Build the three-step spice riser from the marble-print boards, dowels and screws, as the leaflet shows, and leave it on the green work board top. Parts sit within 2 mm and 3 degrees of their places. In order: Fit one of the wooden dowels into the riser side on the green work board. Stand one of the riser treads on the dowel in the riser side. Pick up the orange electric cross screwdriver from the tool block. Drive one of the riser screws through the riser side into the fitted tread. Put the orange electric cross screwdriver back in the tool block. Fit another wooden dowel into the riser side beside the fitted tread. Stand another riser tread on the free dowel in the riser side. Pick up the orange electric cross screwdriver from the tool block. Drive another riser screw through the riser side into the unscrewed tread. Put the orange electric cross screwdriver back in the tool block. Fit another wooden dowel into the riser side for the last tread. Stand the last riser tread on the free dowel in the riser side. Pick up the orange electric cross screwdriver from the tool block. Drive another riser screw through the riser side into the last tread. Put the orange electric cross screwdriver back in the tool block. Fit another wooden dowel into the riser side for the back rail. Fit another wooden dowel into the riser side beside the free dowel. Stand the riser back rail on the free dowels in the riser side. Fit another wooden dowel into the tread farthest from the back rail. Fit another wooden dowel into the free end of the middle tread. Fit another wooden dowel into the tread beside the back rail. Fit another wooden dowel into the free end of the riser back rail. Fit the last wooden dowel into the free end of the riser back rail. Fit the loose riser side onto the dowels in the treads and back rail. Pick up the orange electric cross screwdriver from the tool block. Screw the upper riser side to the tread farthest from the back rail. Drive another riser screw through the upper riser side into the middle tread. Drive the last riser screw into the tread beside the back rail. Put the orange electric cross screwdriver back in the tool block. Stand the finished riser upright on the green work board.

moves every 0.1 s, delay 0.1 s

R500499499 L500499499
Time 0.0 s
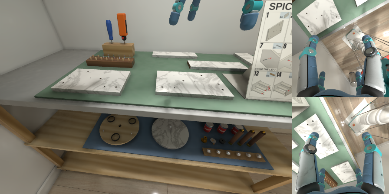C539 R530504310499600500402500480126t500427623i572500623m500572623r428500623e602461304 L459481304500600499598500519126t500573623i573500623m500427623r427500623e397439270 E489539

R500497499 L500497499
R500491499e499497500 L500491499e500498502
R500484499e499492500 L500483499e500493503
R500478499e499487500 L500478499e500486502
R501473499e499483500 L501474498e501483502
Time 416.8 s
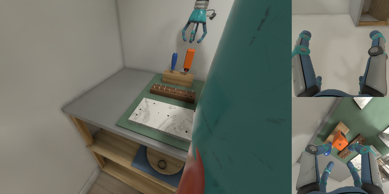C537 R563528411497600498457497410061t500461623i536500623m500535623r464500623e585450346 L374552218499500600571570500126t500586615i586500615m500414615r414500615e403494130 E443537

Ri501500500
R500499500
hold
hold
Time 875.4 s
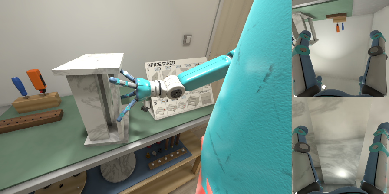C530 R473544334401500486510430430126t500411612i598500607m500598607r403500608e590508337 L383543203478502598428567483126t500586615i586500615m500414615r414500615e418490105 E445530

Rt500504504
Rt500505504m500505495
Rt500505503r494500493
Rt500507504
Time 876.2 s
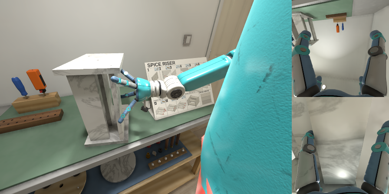C530 R473544334401500486510429430126t500423621i602500603m500603601r401500606e590509337 L383543203478502598428567483126t500586615i586500615m500414615r414500615e418490105 E445530

hold
Rt500500501
hold
Rt500501500
Rt500498498i503500497m500500499r495500494
Rt500509503i493500508m500491510r505500505
Rt500527506i475500519m500474521r524500517
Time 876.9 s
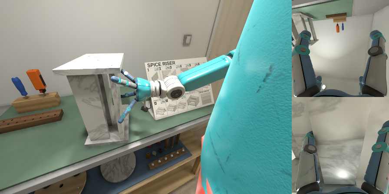C530 R473544334401500486510429430126t500424621i602500602m500602602r401500606e590509337 L383543203478502598428567483126t500586615i586500615m500414615r414500615e418490105 E445530

Rt500546504i453500526m500452525r547500523
Rt500546500i445500521m500445520r555500519
Rt500539495i439500507m500438506r561500504
R501499499t500547485i434500497m500434495r555500489
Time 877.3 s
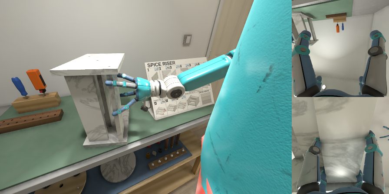C530 R473543334401499486511430429116t500445627i577500621m500575623r439500627e590508337 L383543203478502598428567483126t500586615i586500615m500414615r414500615e418490105 E445530

Rr551500489
Rt500546486i438499496m501441494r549499490
Ri440499496m501442495r547499491
R502499500499501499500i440498497m501442496r546498492
Ri441498497m501443496r546498492
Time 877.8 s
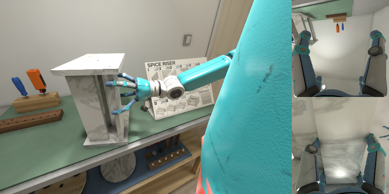C530 R473543334401499486511430429110t500446625i572500621m500569622r444500625e589509337 L383543203478502598428567483126t500586615i586500615m500414615r414500615e418490105 E445530

R502499500i441497497m502443496r546497492
Rt500524498i469499505m501470504r524498500
Rt500501500i500500501m500500501r500500501
Rt500499501i501500501m500501501r499500501
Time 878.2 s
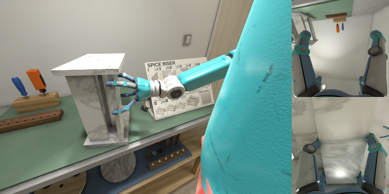C530 R473543334401499486510430429113t500444625i573500620m500571621r443500625e590509337 L383543203478502598428567483126t500586615i586500615m500414615r414500615e418490105 E445530

Rt500499501i501500501m500501501r499500501
Rt500499502i500500502m500500502r499500501
Rt500491499i502500500m500503500r489500499
Rt500481493i505500497m500506497r480500493
Rt500477490i503500498r479500491
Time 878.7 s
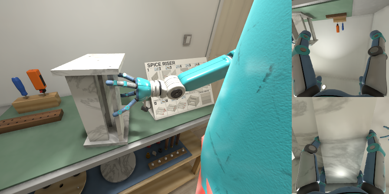C530 R473543334401500486510430430126t500437625i580500620m500578620r433500625e590509337 L383543203478502598428567483126t500586615i586500615m500414615r414500615e418490105 E445530

Rt500486494r488500493
Rt500495499i499500501m500500499r496500498
Ri498500501m500499501
hold
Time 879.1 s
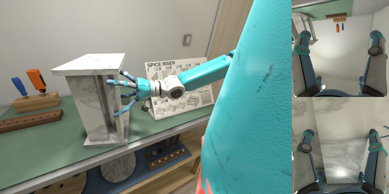C530 R473543334401500487510429430126t500419618i582500618m500581618r419500619e590509337 L383543203478502598428567483126t500586615i586500615m500414615r414500615e418490105 E445530

Rr501500500
hold
R501499498m500499500
R501499496
R501499496t500506503i495500503m500493504r505500503
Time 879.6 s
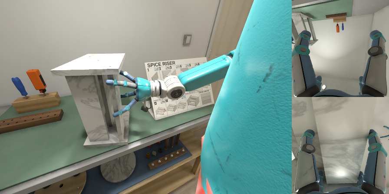C530 R473543334401500487510429430126t500420619i580500619m500581619r420500619e590509337 L383543203478502598428567483126t500586615i586500615m500414615r414500615e418490105 E445530

Rm500495503
Rt500506503i495500503m500495503
Ri495500503m500494502r505500503
Rt500502501i495500502m500494501r505500502
